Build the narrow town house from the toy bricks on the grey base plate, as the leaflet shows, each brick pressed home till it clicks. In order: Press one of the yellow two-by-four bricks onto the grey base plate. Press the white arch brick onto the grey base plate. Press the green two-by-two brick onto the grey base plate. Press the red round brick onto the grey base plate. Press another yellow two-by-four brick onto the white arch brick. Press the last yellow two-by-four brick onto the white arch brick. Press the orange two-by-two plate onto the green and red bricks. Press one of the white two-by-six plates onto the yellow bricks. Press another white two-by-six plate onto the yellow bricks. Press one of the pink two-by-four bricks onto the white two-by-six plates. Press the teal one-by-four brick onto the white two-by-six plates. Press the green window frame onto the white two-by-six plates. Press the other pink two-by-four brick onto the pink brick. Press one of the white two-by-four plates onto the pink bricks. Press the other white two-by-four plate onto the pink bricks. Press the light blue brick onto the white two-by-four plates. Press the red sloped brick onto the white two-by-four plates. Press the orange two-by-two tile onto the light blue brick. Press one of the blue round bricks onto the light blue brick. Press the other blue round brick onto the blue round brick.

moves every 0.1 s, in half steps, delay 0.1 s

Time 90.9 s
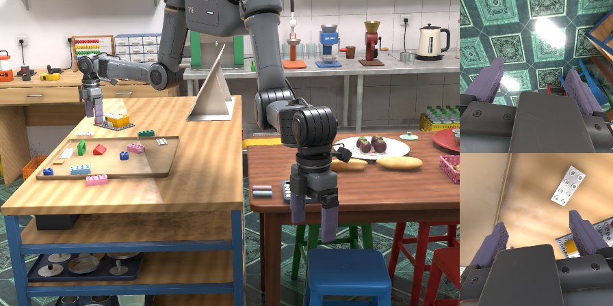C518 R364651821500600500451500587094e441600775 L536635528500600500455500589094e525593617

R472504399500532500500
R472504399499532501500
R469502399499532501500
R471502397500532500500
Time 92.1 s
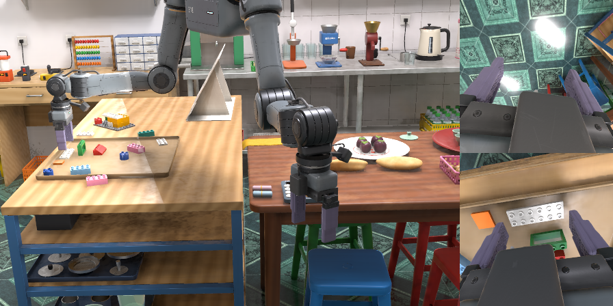C518 R350659769500600501499499600094e440600767 L536635529500600500455500589094e525593617

hold
R500514500
R499530499
R500532497
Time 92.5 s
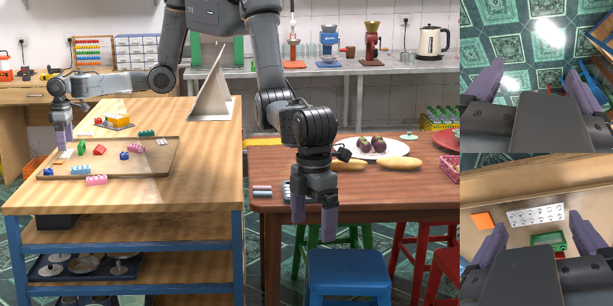C518 R349661769500600500499500600094e440600767 L536635528500600500455500589094e525593617

R500526500
R500514500
R500504500
R500500500
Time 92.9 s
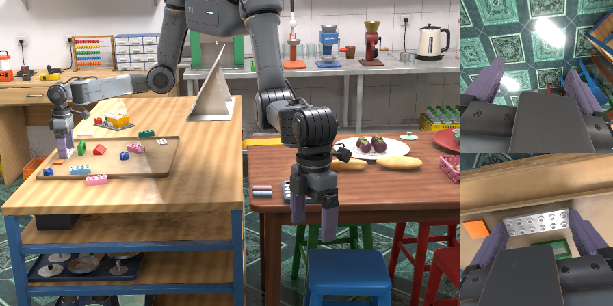C518 R349666769500600500499500600094e439600766 L536635528500600500455500589094e525593617

R500500500500502500460
R500500500500502500460
R500500500500500500460
hold
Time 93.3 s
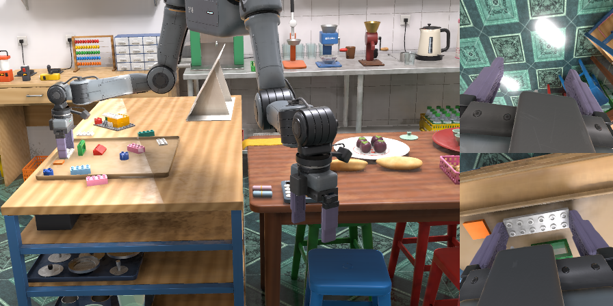C518 R349666769500600500500500600090e439600766 L536635528500600500455500589094e525593617

R500500500500500500490
R500500500500500500490
R500496500500500500490
R500484500
R502466504
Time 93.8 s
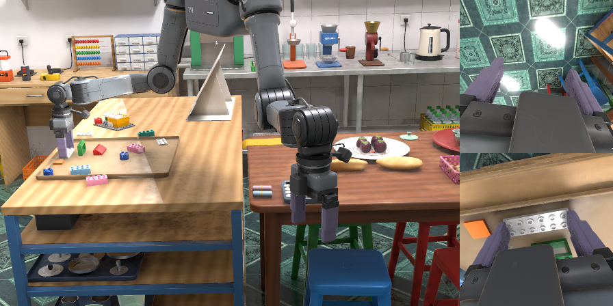C518 R349666769500600500499500600089e439600766 L536635528500600500455500589094e525593617

R506444522500496500500
R515434548500492500500
R524450573500486500500
R530472593499478499500
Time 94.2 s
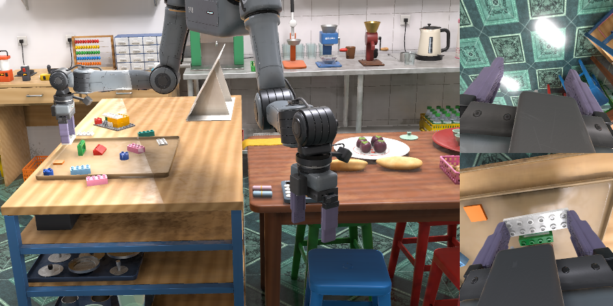C518 R352653776499600500495500600089e442601767 L536635528500600500455500589094e524593617

R534488601500472497500
R534494601501470499500
R534496604501472501500
R534498604500472500500
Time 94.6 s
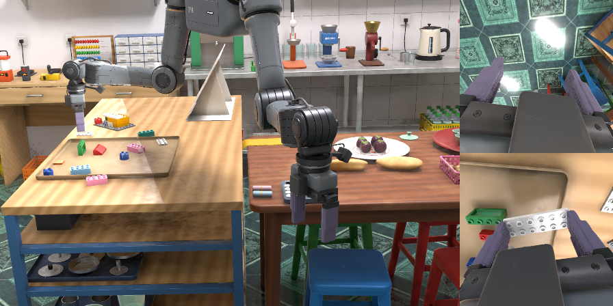C518 R359651798500600500474500597089e444601769 L536635528500600500455500589094e524593617

R532498603501472499500
R532496603503472500500
R534496604501470501500
R534498601500470500500
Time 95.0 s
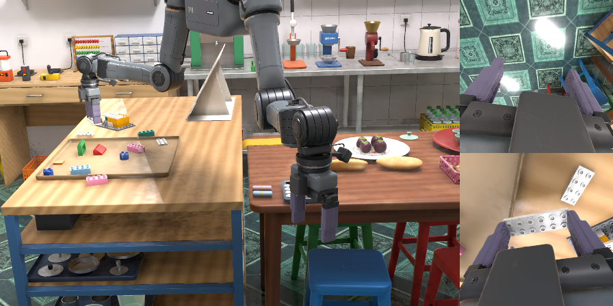C518 R366650821500600500453500588089e443601773 L536635528500600500455500589094e524593617

R532496603500472500500
R532496603501472499500
R534498604501472499500
R534498601500474500500
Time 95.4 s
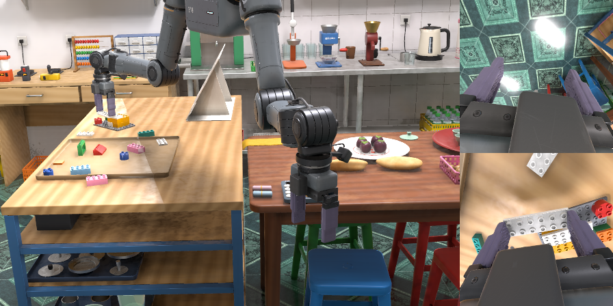C518 R374650844500600500435500576089e439599782 L536635528500600500455500589094e524593617

R531500595501480501500
R526504586501488501500
R520510558
R511514529501498499500
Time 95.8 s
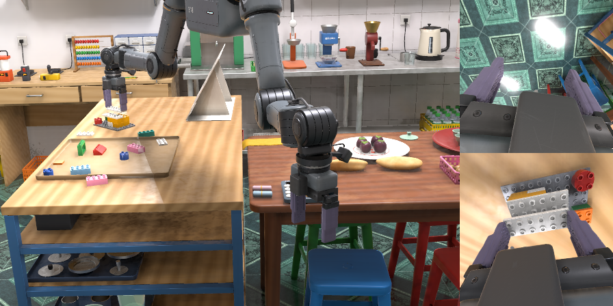C518 R380650864499600499425500567089e437594795 L536635529500600500455500589094e524593617

R504516510
R500512503
R500506500
R500502500
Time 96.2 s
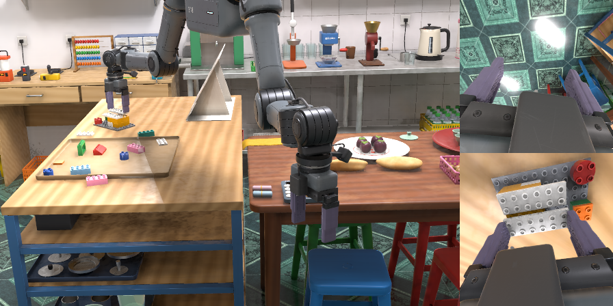C518 R381653866500600500425500566089e438593799 L536635528500600500455500589094e525593617

hold
hold
R499506499
R499512499500502500500
R500512497
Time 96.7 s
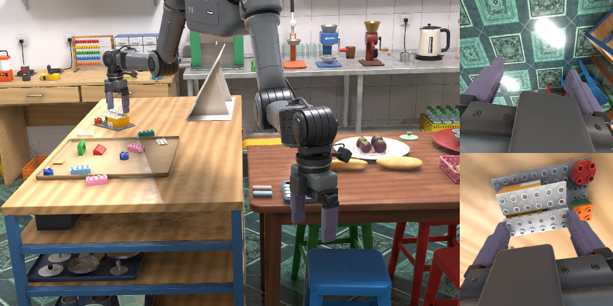C518 R381654866500600500425500566089e438593799 L536635528500600500455500589094e525593617

hold
hold
R500502500
R500502497
R501506496
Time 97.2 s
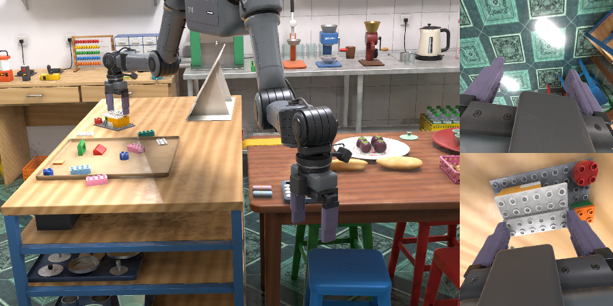C518 R381655866500600500426500567089e438593799 L536635528500600500455500589094e525593617

R503520494501500501500
R504532496502500504500
R504534496
hold
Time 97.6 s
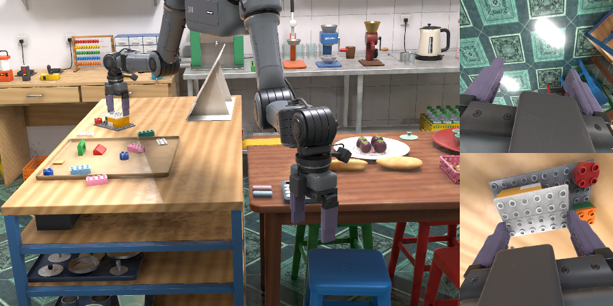C518 R381656866500600500426500567089e439593798 L536635529500600500455500589094e525593617

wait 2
R503514497501500501500
R500500500500500500510
R500498500
hold
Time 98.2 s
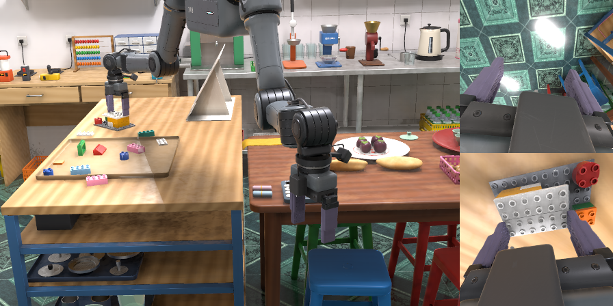C518 R381656866500600499426500567089e438593799 L536635529500600500455500589094e524593617

hold
R499498501
hold
hold
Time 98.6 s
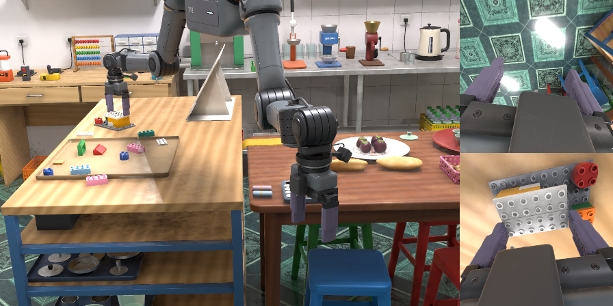C518 R381656866500600500426500567094e438593799 L536635528500600500455500589094e525593617

R500494500
R500488500
R500486500
R500488500
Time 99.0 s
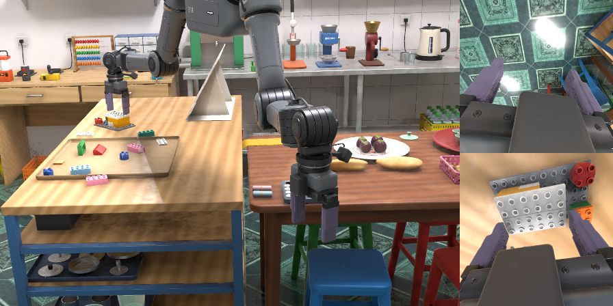C518 R381654866500600500426500567094e438593799 L536635528500600500455500589094e525593617

hold
R500498500
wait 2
R500500500
R500490500e501488501 L500490500e500490500
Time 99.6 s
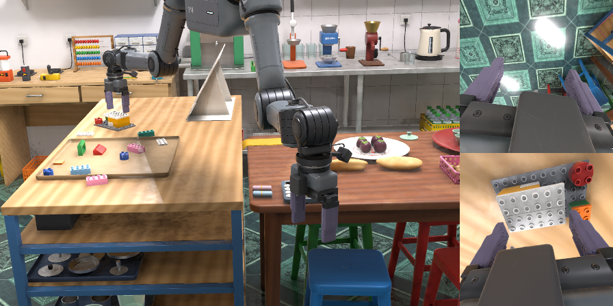C518 R381653866500600500426500567094e438593798 L536635528500600500455500589094e525593617

R500474500e501472501 L500474500e500472500
R499460501e501460501 L500460500e500460500
R500456500e500458500 L500454500e500458500
R500456500e500460500 L500456500e500458500
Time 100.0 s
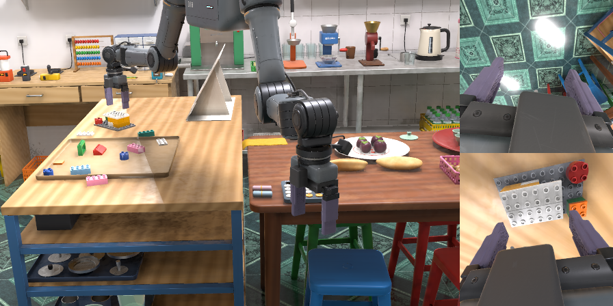C518 R381648866500600500426500567094e438588798 L536629528500600500455500589094e525588617

R500466500e501460501 L500466500e500460500
R500482500e503476503 L500482500e499476501
L500496500
hold
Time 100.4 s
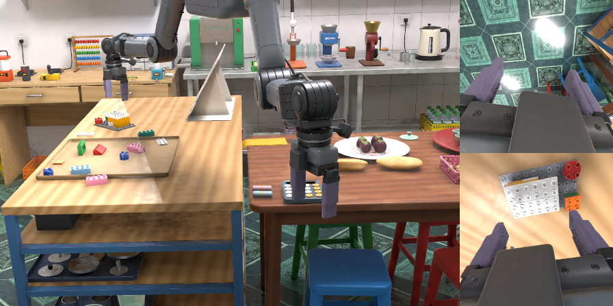C518 R380640866500600500426500567094e438580798 L536622528500600500455500589094e524580617

hold
hold
L500500500
B500500493
B500500479
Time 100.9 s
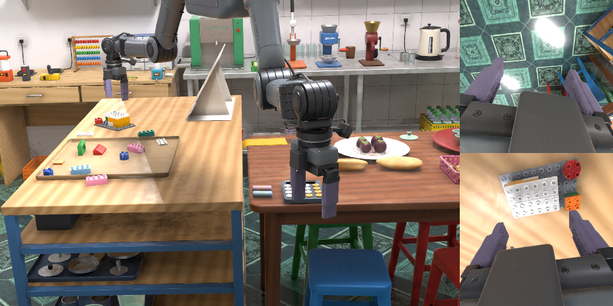C518 R381640866500600500426500567094e438580798 L536622528500600500455500589094e524580617

B499500462
B498501448
B498501440
B499501439
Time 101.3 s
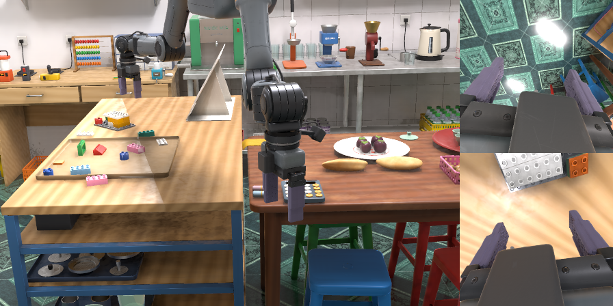C518 R397640877500600500433500574094e447580804 L517622526500600500464500593094e514580615

B499500445
B499500456
B499500472
B500500489
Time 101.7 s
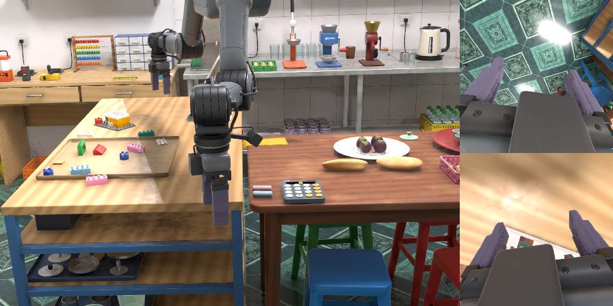C518 R427640892499600500446500584094e463580812 L485622525500600500481500598094e498580613

hold
hold
hold
hold
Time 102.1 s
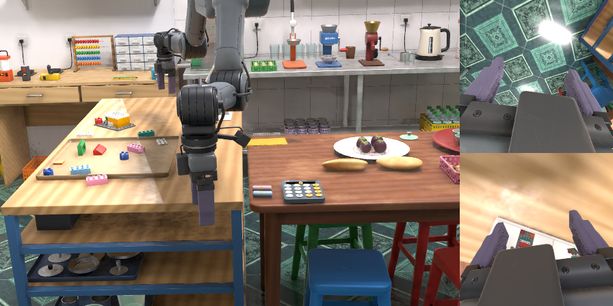C518 R430640893499600500448500585094e465580812 L482622525500600500482500598094e496580613

hold
hold
hold
Re497504489
hold
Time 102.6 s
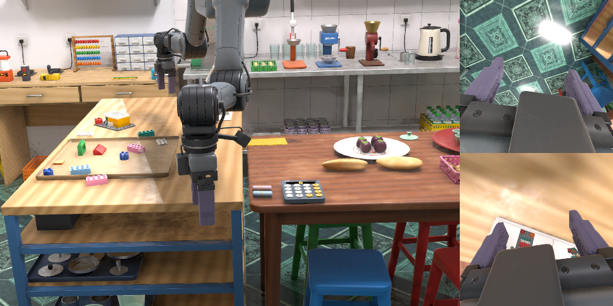C518 R430640893500600500448500585094e465580812 L482622525500600500482500598094e496580613

Re497506489
hold
hold
R497490489500500500474
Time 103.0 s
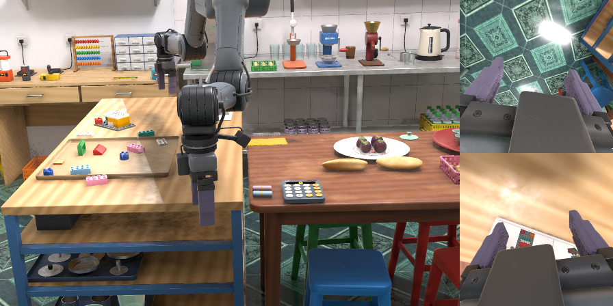C518 R430640893499600500448500585094e464581810 L481622525500600500482500598094e496580613

R497484472
R491488439
R485498408500498500500e519530422
R483506393500494500500e529528414
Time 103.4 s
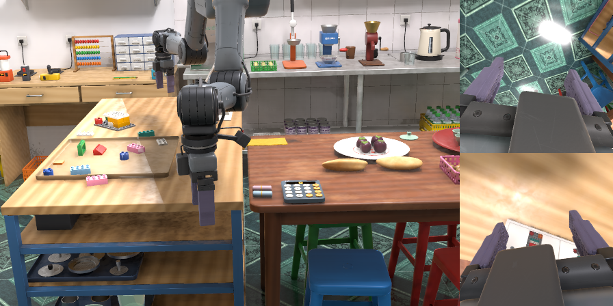C518 R429638884499600500448500585089e465584804 L482622526500600500482500598094e496580613

R482510386499492499500e535524414
R485512389500492497500e535518420
R483510393500492500500e538512426
R482512392500492500500e539508430
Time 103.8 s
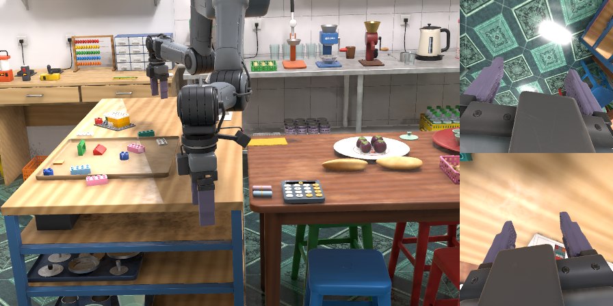C518 R425639860500600501443499582068e472589785 L482622525500600500482500598094e496580613

R483512390499492499500e541504437
R485510391499492499500e544498445
R483510393499492501500e548494452
R483512393499492501500e550494462
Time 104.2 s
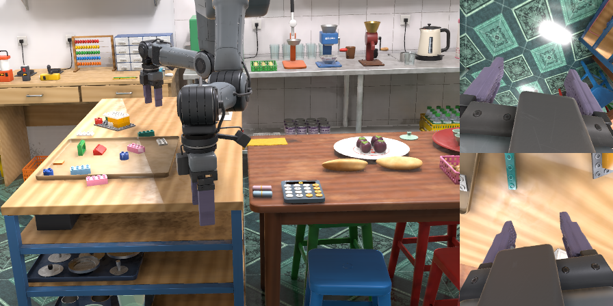C518 R421642836500600501438500579068e482590771 L482622525500600500482500598094e496580613

R483512393499494499500e550492473
R483510393500492500500e552490486
R482510392499492501500e549490497
R483510393499492501500e541492509
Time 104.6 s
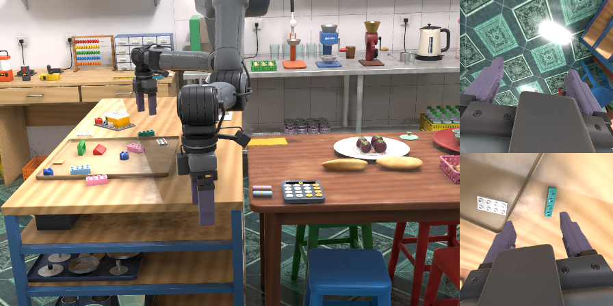C518 R417644811500600501434499575068e494588765 L481622525500600500482500598094e496580613

R482510394500492500500e533494518
R482510392499492499500e522496526
R482512394497494500500
R484526401499494501500
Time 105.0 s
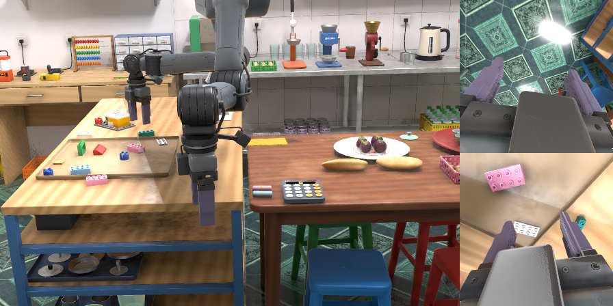C518 R413646787500600500430500571068e502587770 L482622525500600500482500598094e496580613

R488540417
R493544452
R494538483
R497522497
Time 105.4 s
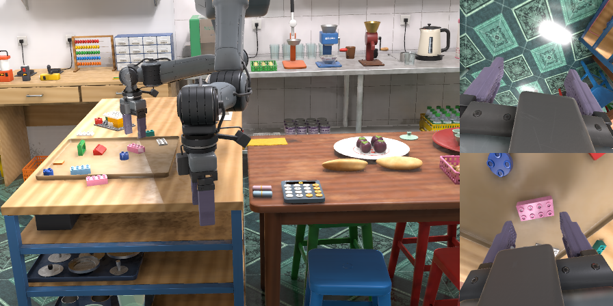C518 R411654773500600500428500570068e501587776 L482622525500600500482500598094e496580613

R499508501
hold
hold
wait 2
R500514500500500500494
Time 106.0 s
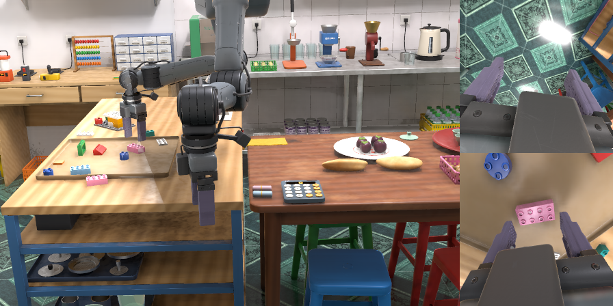C518 R411656773500600500428500570068e501587775 L482622525500600500482500598094e496580613

R501528499
R500532497
R500526497
R500514500
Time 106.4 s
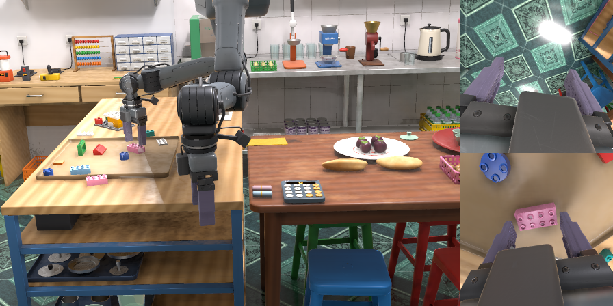C518 R411661772500600500428500570067e500588774 L482622525500600500482500598094e496580613

hold
hold
R500500500500498500460
R500502500500498500460
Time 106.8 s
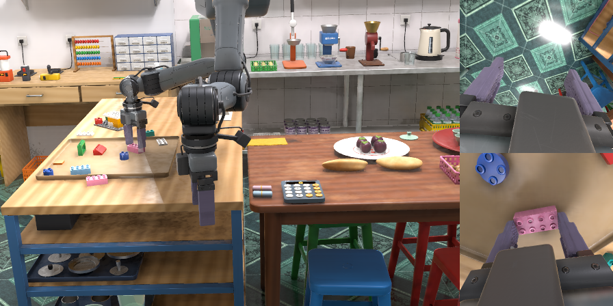C518 R411663772500600500428500570062e500588774 L482622525500600500482500598094e496580613

R500502500500500500490
R501502499500500500490
R501498499500500500490
R500486500
R499468504500502500500
